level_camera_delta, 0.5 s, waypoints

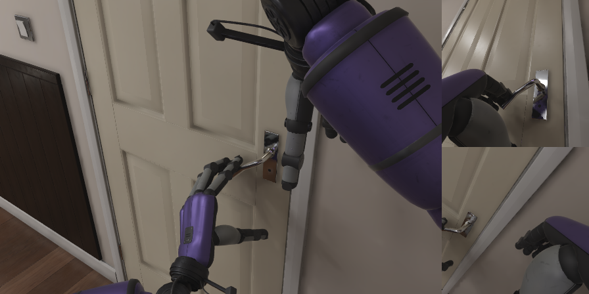R 168 408 654, 0 100 0, 59 0 81, 168, tips 26 -18 216, 37 182 218, 7 183 219, -22 184 213, -49 181 180. L 59 697 880, 70 18 69, 33 77 -54, 168, tips 26 19 216, 37 -188 216, 7 -183 219, -22 -184 213, -49 -181 180. Camera 1592, -1 52 86, 100 2 0

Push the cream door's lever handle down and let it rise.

R500500501500500500500 L515510491492501494496t500500500i498521507
